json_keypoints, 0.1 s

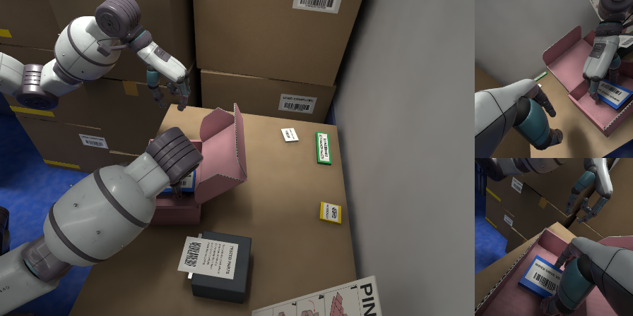R 773 -34 782, 0 1 -100, 13 99 1, 48, tips 21 11 153, 21 104 155, 9 56 79. L 771 162 884, -1 -1 -100, -94 35 0, 17, tips 22 -32 153, 23 -84 155, 8 -55 94. Base. Camera 808 -544 1415, 16 66 -74, 98 -18 5
{"right": {"points": [774.0, -35.7, 901.8, 768.8, -67.6, 781.3, 778.0, -0.2, 782.3], "thumb": [21.2, 11.4, 153.4], "index": [21.3, 104.1, 154.8], "middle": [8.5, 55.8, 79.1]}, "left": {"points": [772.3, 163.1, 1004.0, 753.9, 168.5, 884.0, 788.8, 155.5, 883.9], "thumb": [21.6, -31.8, 153.5], "index": [23.2, -84.1, 154.7], "middle": [8.1, -54.8, 93.6]}, "base": [0.0, 0.0, 0.000]}

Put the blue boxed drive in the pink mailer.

{"right": {"points": [772.7, -35.7, 885.6, 768.7, -60.2, 765.2, 775.9, -7.6, 766.0], "thumb": [21.7, 27.5, 152.3], "index": [22.5, 90.3, 153.8], "middle": [8.5, 55.3, 79.9]}, "left": {"points": [772.3, 163.2, 1004.0, 753.9, 168.6, 884.0, 789.0, 155.5, 883.9], "thumb": [21.5, -31.9, 153.4], "index": [23.1, -84.1, 154.7], "middle": [8.1, -54.7, 93.4]}}
